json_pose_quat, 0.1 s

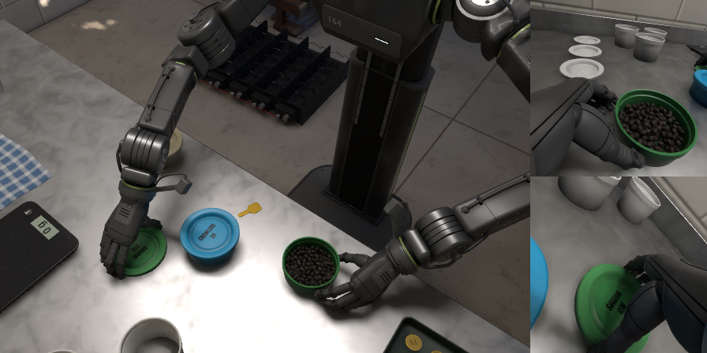R 731 -76 6, 0 4 -100, 98 18 1, 81, tips 13 -18 98, 18 98 98, 3 99 99, -11 96 99, -23 93 82. L 561 239 26, 12 -73 -67, -99 -17 0, 69, tips 13 1 105, 18 -80 105, 4 -80 105, -10 -81 102, -23 -81 89. Camera 933 388 770, -50 -40 -77, -62 78 0
{"right": {"position": [0.731, -0.076, 0.006], "rotation": [0.012, -0.641, -0.767, -0.014], "gripper": 0.081, "thumb": [0.013, -0.018, 0.098], "index": [0.018, 0.098, 0.098], "middle": [0.003, 0.099, 0.099], "ring": [-0.011, 0.096, 0.099], "little": [-0.023, 0.093, 0.082]}, "left": {"position": [0.561, 0.239, 0.026], "rotation": [0.262, 0.700, -0.588, 0.309], "gripper": 0.069, "thumb": [0.013, 0.001, 0.105], "index": [0.018, -0.080, 0.105], "middle": [0.004, -0.080, 0.105], "ring": [-0.010, -0.081, 0.102], "little": [-0.023, -0.081, 0.089]}}

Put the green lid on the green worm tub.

{"right": {"position": [0.730, -0.073, 0.030], "rotation": [0.013, -0.641, -0.767, -0.015], "thumb": [0.013, -0.011, 0.101], "index": [0.018, 0.093, 0.101], "middle": [0.003, 0.096, 0.100], "ring": [-0.011, 0.093, 0.100], "little": [-0.023, 0.092, 0.083]}, "left": {"position": [0.562, 0.239, 0.026], "gripper": 0.068, "index": [0.018, -0.079, 0.105], "middle": [0.004, -0.081, 0.105], "little": [-0.023, -0.081, 0.090]}}
